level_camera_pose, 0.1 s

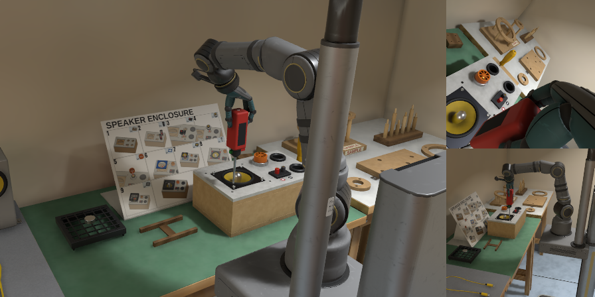R 60 405 1172, 0 100 -2, 82 1 57, 36, tips 11 12 104, 19 61 105, 5 61 105. Base. Camera 729, 2 38 92, 100 -5 0
R515601543500600498582501557036t500500500i500500500m500500500 B500500500

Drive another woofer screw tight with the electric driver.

R515601543500600498582501557021t502527493i500487497m499488496
